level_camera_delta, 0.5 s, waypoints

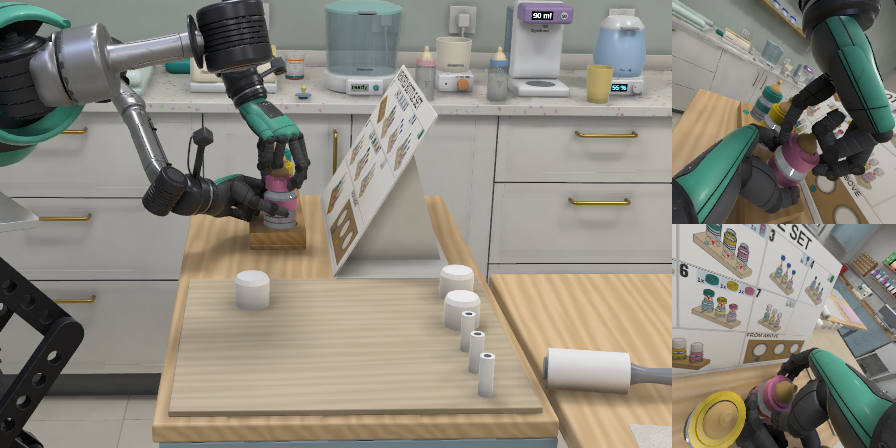R -80 530 1821, 0 100 1, 77 1 -64, 44, tips 10 17 124, 25 75 125, 7 76 125, -10 43 56, -22 42 51. L -81 576 1819, 93 36 7, 8 0 -100, 48, tips 14 -17 124, 24 -79 126, 7 -81 126, -10 -43 55, -22 -42 50. Base. Camera 642, 1 32 95, 100 -2 0

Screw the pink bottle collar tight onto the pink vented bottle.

R502499500500501500503t500498500i500502500m500501500r500500500l501500500 L498501499500498500502t500502500i500498500m500498500r500500500l500500500 B500500500
